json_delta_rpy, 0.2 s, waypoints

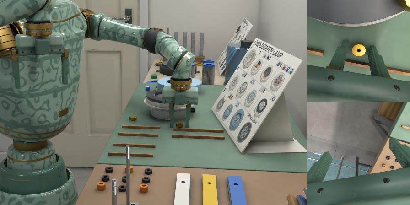R 358 -371 1037, -1 0 -100, 67 75 -1, 110. L 592 25 832, 0 0 -100, 95 32 0, 38. Base. Camera 1089 -1316 1319, -39 88 -28, 91 40 0

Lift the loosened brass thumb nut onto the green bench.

{"right": {"position": {"x": 0.1, "y": 0.2, "z": 0.2}}, "left": {"position": {"x": -0.2, "y": 0.0, "z": 1.9}, "rotation": {"roll": 0.0, "pitch": 0.0, "yaw": 0.2}}}
